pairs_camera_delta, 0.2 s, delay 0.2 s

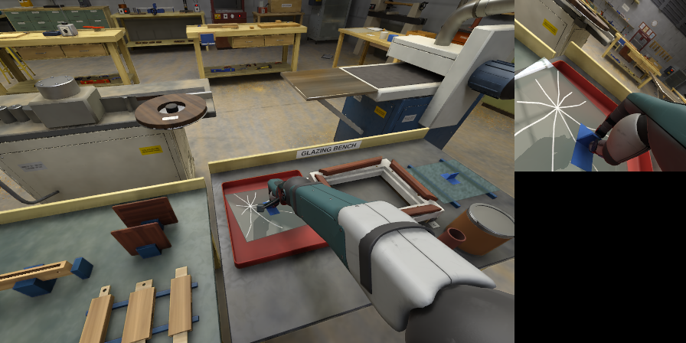R 54 109 698, -5 68 73, -15 -72 67, 0, tips 14 41 123, 17 51 125, 6 45 63. Base. Head 59 43. Camera 622, 0 -73 -68

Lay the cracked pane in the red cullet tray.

position x=+0 y=+22 z=+20 rotation rx=-0.1 ry=-0.1 rz=+0.1 thumb thumb_x=+10 thumb_y=+32 thumb_z=-17 index index_x=+7 index_y=-31 index_z=-20 middle middle_x=+0 middle_y=+0 middle_z=+0
